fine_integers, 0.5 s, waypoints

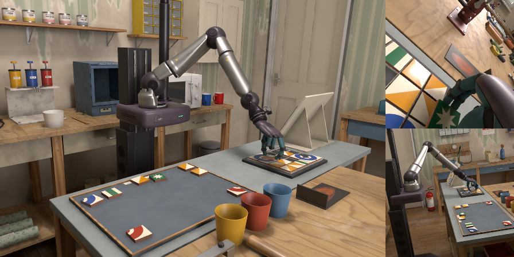R 610 173 921, 9 -12 -99, 100 -1 10, 43, tips 15 18 124, 24 75 125, 7 75 125, -10 43 56, -22 42 51. Base. Camera 1239 -849 1311, -71 66 -24, 68 73 3
60951,17327,92110,21344,20902,-300,4250,1500,1788,12409,2389,7529,12521,682,7548,12532,-1037,4264,5576,-2199,4175,5084,0,0,0

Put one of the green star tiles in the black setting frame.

62919,29781,90892,21142,20695,-286,2784,1700,2888,12209,2364,6966,12435,582,6848,12332,-1058,4285,5555,-2155,4176,5074,3,-1,1
